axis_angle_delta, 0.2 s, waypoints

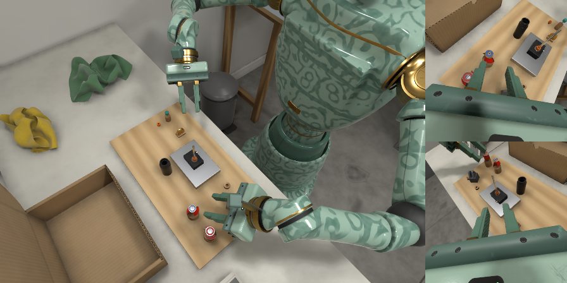R 519 -92 138, 38 73 -57, 89 -46 0, 26. L 613 162 97, 40 -64 -66, -85 -53 0, 38. Base. Camera 729 306 697, -31 -42 -85, -83 56 2

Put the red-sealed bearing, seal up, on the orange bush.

right position: 0.0 0.0 0.0; rotation: -0.93 0.06 0.35 0.5
left position: 1.7 4.0 0.4; rotation: -0.47 -0.33 0.82 2.7
base: 0.0 0.0 0.0
